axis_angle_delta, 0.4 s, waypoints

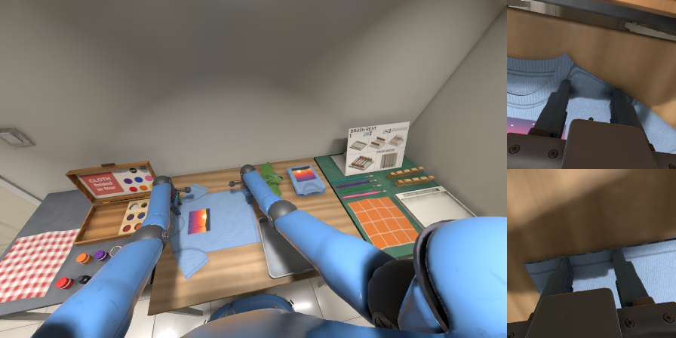R 641 -86 15, 0 0 -100, -100 -1 0, 50. L 643 306 15, 0 0 -100, 100 1 0, 50. Base. Camera 108 -14 845, 67 -12 -74, -18 -98 0

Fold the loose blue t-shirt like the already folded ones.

right position: 0.0 0.0 -0.2
left position: 0.0 0.0 -0.4
base: 0.0 0.0 0.0
